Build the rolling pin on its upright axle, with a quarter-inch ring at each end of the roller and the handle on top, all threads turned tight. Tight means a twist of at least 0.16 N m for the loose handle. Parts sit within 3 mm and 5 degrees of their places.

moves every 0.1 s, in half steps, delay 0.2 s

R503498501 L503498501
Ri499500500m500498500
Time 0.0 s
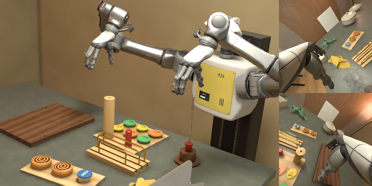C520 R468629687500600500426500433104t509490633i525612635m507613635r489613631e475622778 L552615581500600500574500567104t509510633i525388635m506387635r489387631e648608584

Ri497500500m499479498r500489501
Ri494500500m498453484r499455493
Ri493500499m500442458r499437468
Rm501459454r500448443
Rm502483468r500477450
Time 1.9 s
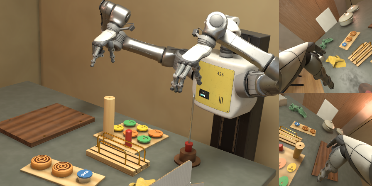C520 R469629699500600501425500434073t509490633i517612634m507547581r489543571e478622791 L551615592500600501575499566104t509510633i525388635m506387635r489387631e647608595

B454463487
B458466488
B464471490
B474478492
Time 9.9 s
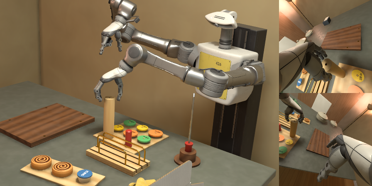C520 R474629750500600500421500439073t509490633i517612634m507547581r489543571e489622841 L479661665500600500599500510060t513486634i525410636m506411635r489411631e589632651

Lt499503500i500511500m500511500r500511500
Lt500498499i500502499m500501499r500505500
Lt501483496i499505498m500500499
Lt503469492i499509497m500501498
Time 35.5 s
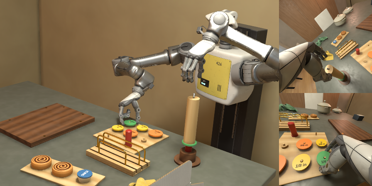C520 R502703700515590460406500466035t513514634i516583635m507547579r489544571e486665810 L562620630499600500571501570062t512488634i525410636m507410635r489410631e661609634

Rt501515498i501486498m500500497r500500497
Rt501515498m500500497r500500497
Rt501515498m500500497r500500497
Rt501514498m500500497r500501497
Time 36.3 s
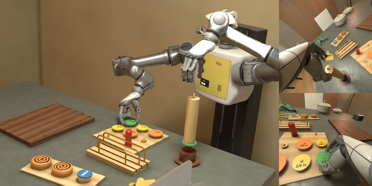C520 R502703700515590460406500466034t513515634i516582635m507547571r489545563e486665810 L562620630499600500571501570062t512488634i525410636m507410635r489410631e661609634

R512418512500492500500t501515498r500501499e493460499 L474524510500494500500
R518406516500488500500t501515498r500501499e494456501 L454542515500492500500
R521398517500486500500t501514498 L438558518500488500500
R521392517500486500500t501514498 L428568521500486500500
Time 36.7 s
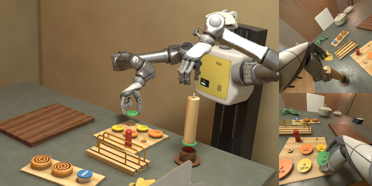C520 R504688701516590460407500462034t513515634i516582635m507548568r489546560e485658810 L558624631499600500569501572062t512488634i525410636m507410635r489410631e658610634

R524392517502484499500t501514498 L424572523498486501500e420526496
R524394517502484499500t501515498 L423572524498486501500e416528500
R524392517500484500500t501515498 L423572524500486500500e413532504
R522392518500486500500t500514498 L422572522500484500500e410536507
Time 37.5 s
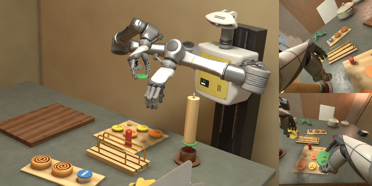C520 R514643708524591465418500443034t513515634i516582635m507548568r489547560e484634810 L525655639500600500552500585062t512488634i525410636m507410635r489410631e626621634

R521404517500488500500t500514498 L424572523500486500500
R519424513500488500500t500514498 L432572519499486503500
R516450510500490500500t500514498 L443566516499488503500
R512480506t500514498 L465556510
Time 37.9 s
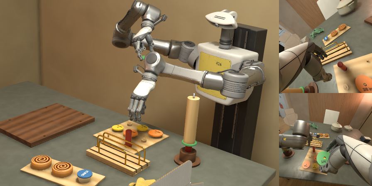C520 R518622712527591468424500435034t513515634i516582635m507548568r489547560e486622809 L509671644501600500543499590062t512488634i525410636m507410635r489410631e607629640

R506504504499498498500t500515498 L485540505498496501500
R505510502t500514498 L497520499
Rt500514498
Rt500514498 L503498501
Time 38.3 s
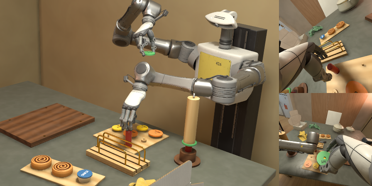C520 R520619713529591469426500432034t513515634i516582635m507548568r489547560e486620808 L502682646500600500538500592062t512488634i525410636m507410635r489410631e598637644

Rt500514498
Rt500514498
Rt500514498
Rt500514498 L504498498
Rt500514498
Rt500514499
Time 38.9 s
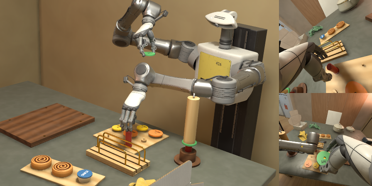C520 R520620713529590469426500432034t513515634i516582635m507548568r489547560e486620808 L501682646500600500538500592062t512488634i525410636m507410635r489410631e598637644

R502500499t500514499
Rt500515498
R503498501t500515498
Rt500515498 L503504501t501496501i499503500m500504500r500503500
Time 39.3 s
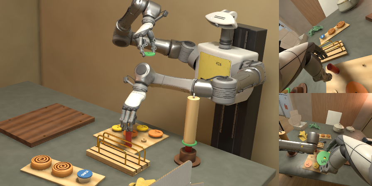C520 R520620712529590469426500432034t513515634i516582635m507548568r489547560e486620808 L502682645500600500538500592062t512488634i525410636m507410635r489410631e598637644

Rt500515498 L504516500t501492501i499507500m500507500r500507500e498508501
Rt500515498 L503528501t502489501i500510500m500510500r500510500e498510501
Rt500515498 L502534499t502489500i500511500m500510500r500511500
Rt500515498 L503534501t502490500i500511500m500511500r500511500
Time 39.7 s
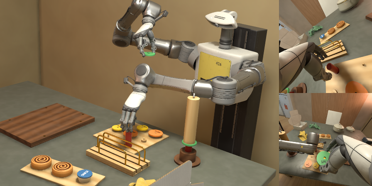C520 R520620713529590469426500432034t513515634i516582635m507548568r489547560e486620808 L502684645500600500538500592055t513485634i525413636m507414635r489413631e599638644

Rt500515498 L503528501t502490500i500510500m500511500r500511500
Rt500515498 L503518501t502490500i500510500m500511500r500511500
Rt500515498 Lt502491500m500505500r500506500
Rt500515498 Lt500499499i500503499m500501499r500506500
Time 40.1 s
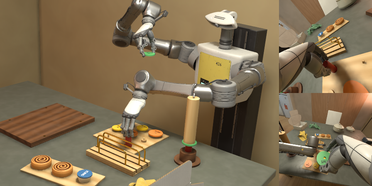C520 R520620712529590469426500432034t513515634i516582635m507548568r489547560e486620808 L502691645500600500538500592028t515472635i525427636m507428635r489427632e599641644

Rt500515498 Lt500494498i499504498m500501499
Rt500515498 Lt501489496i499507497m500503498
Rt500515498 Lt501487496i499507498
Rt500515498 Lt501490497i499506498m500503499
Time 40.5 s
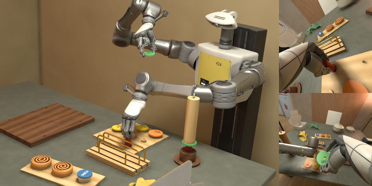C520 R520620713529590469426500432034t513515634i516582635m507548568r489547560e486620808 L502692645500600500538500592022t515470635i525431636m507431635r489436632e599642644

Rt500515498 Lt500491498
Rt500515498 Lt500491498
Rt500515498 Lt500491498
Rt500515498
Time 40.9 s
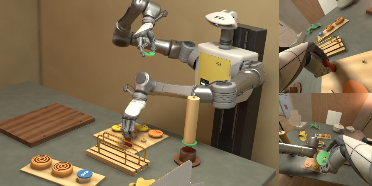C520 R520620713529590469426500432034t513515634i516582635m507548568r489547560e486620808 L502692645500600500538500592021t515468634i525431635m507431635r489437632e599642644

Rt500515498
Rt500515498 Lt500491498
Rt500515498 L503490501t500491498
Rt500515498 L503472501t500491498
Rt500515498 L510456493t500490498
Rt499515498 L526444481503502501500t500490498
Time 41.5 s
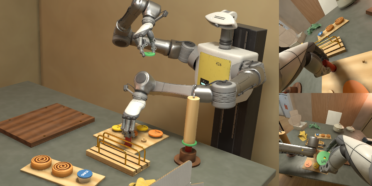C520 R520620712529590469426500432034t513515634i516582635m507548568r489547560e486620808 L502691645500600500538500592021t515469634i525431635m507431635r489437632e599642644

Rt499515498 L544436466t500490498
Rt499515498 L557430453500502500500t500490497e552464473
Rt499515498 L564430448t500491497e560458473
Rt499515498 L565430447t500491497
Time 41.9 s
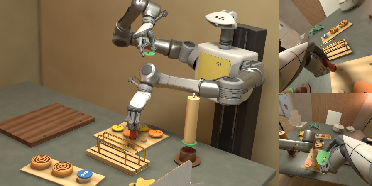C520 R520620712529590469426500432034t513515634i516582635m507548568r489547560e486620808 L508679640499600500539500592021t515469634i525431635m507431635r489437632e604636641

R507500492t499515498 L565430447500502500500t500491498
R515498475t499515498 L565426447t500490498
R527498450501500502500t499515498 L565428447t500491498
R538498426t499515498 L565430447501502497500t500491498
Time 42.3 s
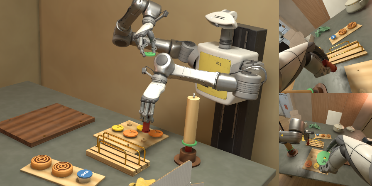C520 R521620711529590469426500432034t513515634i516582635m507548568r489547560e486620808 L522664628499600500540500591021t515469634i525431635m507431635r489437632e619628635

R547498409t499515498 L567428446t500491498e557462495
R551498403t499515498 L565428447500502500500t500491498
R553498402t499515498 L564428448t500491498i500506499
R552498400t499515498e544488402 L564428448t500491498
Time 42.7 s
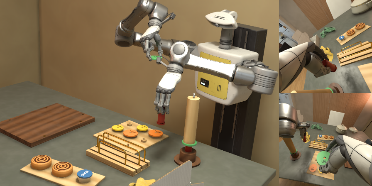C520 R528620694529591470427501432034t513515634i516582635m507548568r489547560e489617793 L536650616500600500541500591021t515469634i525431635m507431635r489437632e633621632

R552498400t499515498e548490406 L565428449499502498500t500491498
R552500400t499515498e553492411 L565428449t500491497
R551500403t499515498e557494415 L565428449500502500500t500489497i499507498
R549500403t499515498 L563426450t500488497m500504499
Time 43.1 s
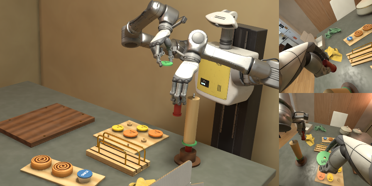C520 R539620672529591470427501432034t513515634i516582635m507548568r489547560e499613772 L549635604500600500543500590021t515469634i526431636m507431635r489437632e644615632

R550502401t499515498 L563426450t500487497i498508498
R550506401497502504500t499515498 L563426450t500487496
R551510403t499515498 L563430450497502499500t500487496
R551514403t499515498 L564430452t500487496i499509497m500505498
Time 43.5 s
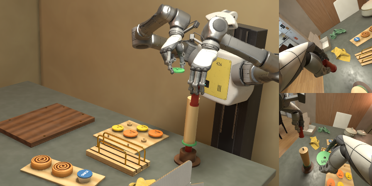C520 R550621650529591471427501432034t513515634i516582635m507548568r489547560e512610754 L563620593500600501543499590021t516468634i525431636m507431635r489437632e652610633

R548518406t499515498 L558438455500502500500t500488497
R543524413t499515498 L549452463500502500500t500488497
R533530434t499515498 L534476475t500487496e504490505
R518534463t499515498 L519502489t500487497
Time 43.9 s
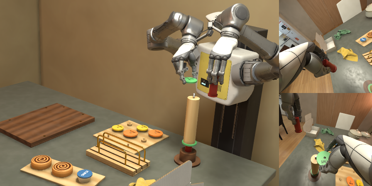C520 R560625629527592471426500432034t513515634i516582635m507548568r489547560e531608739 L576606581500600501545499589021t516468634i525431635m507431635r489437632e655605635

R507526486t499515498 L506512499t500487497
Rt499515498 Lt500487497
R500500504t499515498 Lt500487496i499508498
Rt499515498 L502496504t500487496
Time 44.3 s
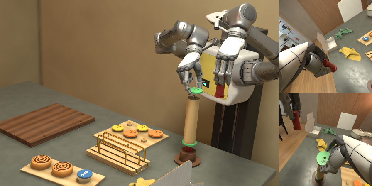C520 R564631621527591470426500433034t513515634i516582635m507548568r489547560e540611733 L579607578500600501545499589021t515468634i525431635m507432635r489437632e657605635

Rt499515498 Lt500487496
Rt499515498 Lt500487496
Rt499515498 Lt500487496
R499496507t499515498 L498498505t500487496
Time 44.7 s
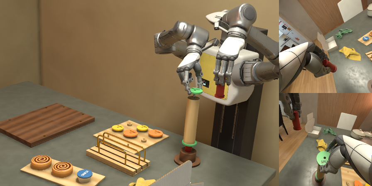C520 R564631621527591469426499433034t513515634i516582635m507548568r489547560e540611733 L579607578500600501545500589021t516468634i525431636m507431635r489437632e657605635

R499496507t499515498 Lt500487496
R498498505t499515498 Lt500487496
Rt499515498 Lt500487497
Rt499515498 Lt500487497
Rt498515498 Lt500487497
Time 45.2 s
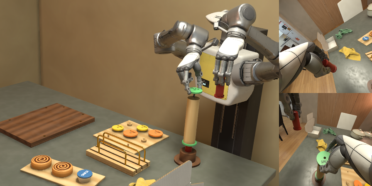C520 R563631621527591469426499433034t513515634i516582635m507548568r489547560e539611733 L579607579500600500545500589021t516468634i525431636m507431635r489437632e657605635

R501502506t498515498 L500496504t500487496
R501506506t498515498 Lt500487496
R500506504t498515498 Lt500487496
R500504504t498515498 Lt500487496
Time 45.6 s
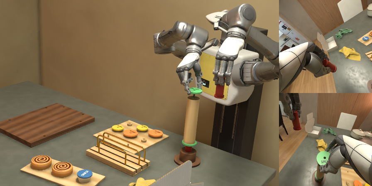C520 R563631622527591469426499433034t513515634i516582635m507548568r489547560e539611733 L579607579500600501545500589021t515468634i525431636m507432635r489437632e657605635

R502506504t498515498 Lt500487496
R502506504502500499500t498515498 Lt500487496
R500508504t498515498 Lt500487497
R500510504t498515498 Lt500487497
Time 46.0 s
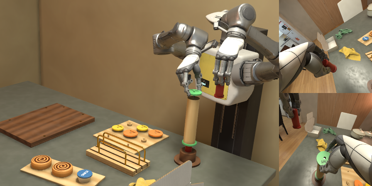C520 R563633622527591469426499433034t513515634i516582635m507548568r489547560e538612734 L579607579500600501545500589021t516468634i525431636m507431635r489437632e657605635

R500512504t498515498 Lt500487497
R500514504t498515498e498518496 Lt500487496
R500512504t498515498e498520496 Lt500487496
R502508504t498515498 Lt500487496
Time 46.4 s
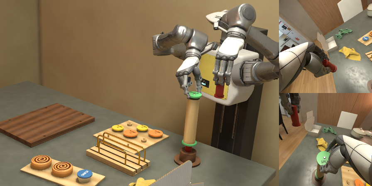C520 R563636622528591470426500433034t513515634i516582635m507548568r489547560e538614733 L579607579500600501545500589021t515468634i525431636m507432635r489437632e657605635

Rt498515498 Lt500487496
Rt498515498 Lt500487497i499509497
R500498504t498515498 Lt500487497
Rt498515498 Lt500487497
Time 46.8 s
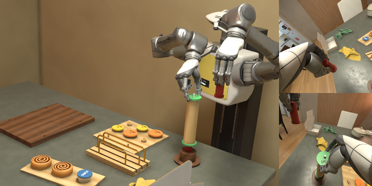C520 R563638622528591470426500433034t513515634i516582635m507548568r489547560e537616733 L579607579500600501545500589021t516468634i525431636m507431635r489437632e657605635

Rt498511499i501489499 Lt500489497i498507498m500504498
Rt499504500i500496500 Lt500491498i499506499m500503499
R498498505t500499500i500501500 Lt500491498
R490496516 Lt500491498
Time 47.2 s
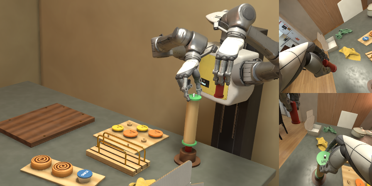C520 R563638622528591470426500433034t513515634i516582635m507548568r489547560e537616733 L579607579500600501545500589021t515469634i525431635m507432635r489437632e657605635

R478494528i500501500 Lt500491498
R462490545t500499500 Lt500491498
R451490556499498498500t499497500i500503500 Lt500491498
R454504553496498495500t499494500i500508500m500499504r500499503 Lt500491498
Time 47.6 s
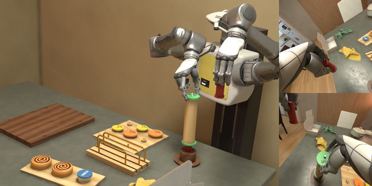C520 R561638624527591470426500433037t512513634i516584635m507548568r489547560e533616735 L579607578500600501545500589021t515469634i526431636m507431635r489437632e657605635

R463524540494500492500t499492500i500511500m500499506r500499506 Lt500491498
R476552525489500485500i500509500m500500506r500499506 Lt500491498
R486576513484498481500m500500507r500499506 L502498504t500491498
R490592511481496478500t500499500m500500506r500499505e451610532 L495500518t500490498
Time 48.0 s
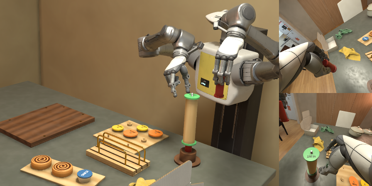C520 R552639634530589467426500433045t512508634i516592636m507547571r489546563e519620744 L579606579500600500545500589021t515469634i526431636m507432635r489437632e657605635

R490598511477498475500m500499505r500498504e457622536 L489502536t501490498e499502498
R490600511476498474500e466624540 L479504563498500501500t501491498e509504500
R491602509477496475500m500500501e476622542 L473506584
R489602510477496475500e488624544 L470508594498502501500t501490497
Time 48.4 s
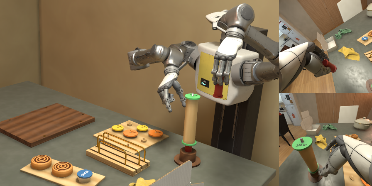C520 R550657636544578455427502431051t511505634i516596636m507547579r489544570e508641751 L578607582500600500545500589021t515469634i526431636m507431635r489437632e658605635

R491600509477498475500e497622546 L467510598t501488497i498507498
R494594507480498476500e506610541 L466510600t501487496i498508497m499504498
R499584503482498480500e516594530 L468510600500500500500t501487496i498509497
R513560490486498485500 L469514592t501487496i499509497
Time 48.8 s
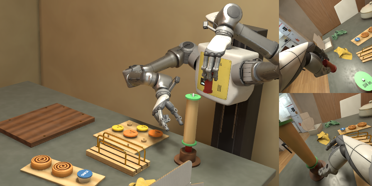C520 R548679636557561445429503429051t511505634i516596636m507547580r489543571e505667761 L571610600499600498546502589021t515469634i525431636m507431635r489437632e660605636

R529536477489500492500 L474520581500500500500t501487497
R532516474496500495500 L485526552t501487497
R526504476 L492528526t501487497
R516498488 L496518511t501487497
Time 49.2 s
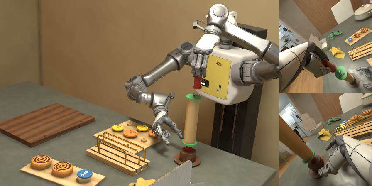C520 R551692634564548440431503428051t511505634i516596636m507547580r489543571e509681764 L565613619499600497545503589021t515468634i525431636m506432635r489437632e657604636

Lt500491497i499506498m501503499
R500496504 Lt500491497
Lt500491497
Lt500491498m500502499
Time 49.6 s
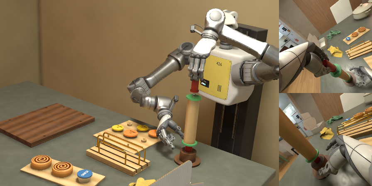C520 R555693630565547440431504428051t511505634i516596636m507547580r489543571e512682761 L564618622499600498545502589021t515469634i525431635m506432635r489437632e657605635

Lt500491498
R503496501 Lt500491498
L502496504t500491498
Lt500491498
Lt500491498
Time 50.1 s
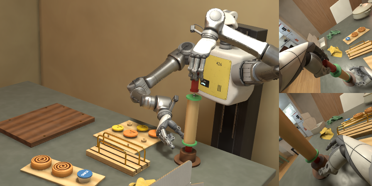C520 R555693630565547440431504428051t511505634i516596636m507547580r489543571e512682761 L564617622499600498546502589021t515469634i525431635m507432635r489437632e657605635

L501498502t500490498
Lt500490498
R507498497t500502500i500497500 L501500502t500491498
R518498487t500503500i500496500 L503506501503500501500t500491498
R527500478t500504500i500496500 L503508501t500491498
R530502475i500495500 L503506501t500491498
